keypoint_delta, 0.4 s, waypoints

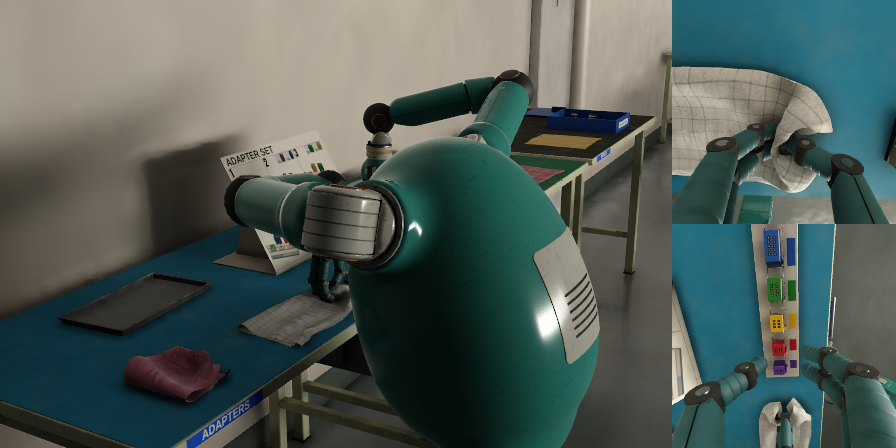R 91 546 1933, 0 100 -1, 86 0 -51, 36, tips 0 -27 145, 12 26 147, -12 26 147. L -27 660 1750, -2 100 -4, 57 4 82, 0, tips 0 6 141, 12 -9 145, -12 -10 145. Base. Camera 1481, 0 28 96, 100 2 0

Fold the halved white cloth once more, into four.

R500500500497500501504500497t500500500i500501499m500500500 L494458492t500485492i500514494m500516493 B500500500
